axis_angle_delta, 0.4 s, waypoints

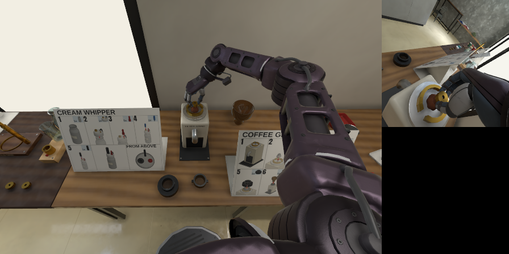R 561 -225 261, -1 0 -100, 10 99 0, 15, tips 13 25 104, 19 54 105, 5 52 105, -9 36 47, -18 36 43. Base. Head -22 51. Camera 122 -32 702, 58 -23 -78, -37 -93 0

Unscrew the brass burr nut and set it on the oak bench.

position: -0.1 0.0 0.1; rotation: 0.00 -0.03 1.00 15.0; gripper: 0.0; thumb: 0.1 2.1 -0.8; index: -0.1 -1.2 -0.4; middle: 0.0 -1.1 -0.5; ring: 0.0 0.0 0.0; little: 0.0 0.0 0.0
base: 0.0 0.0 0.0
